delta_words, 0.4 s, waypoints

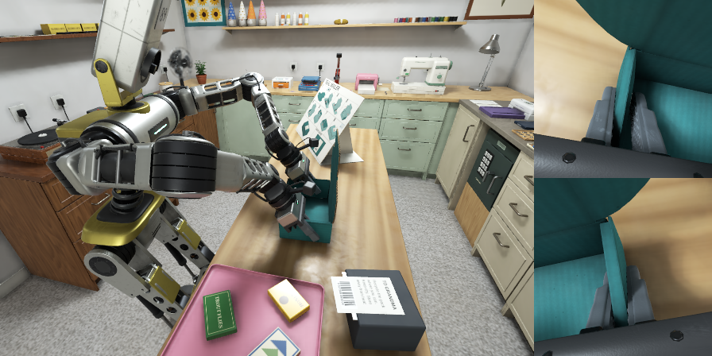R 115 489 532, 62 78 -12, -18 -1 -98, 9. L 153 475 734, 62 78 -10, -18 2 -98, 17. Base. Camera 514, -1 51 86, 100 2 0

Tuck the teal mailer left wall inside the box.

R down 8 ccw 1 tipright 1 close 1 L right 4 down 10 away 2 tipright 1 close 9 B500500500
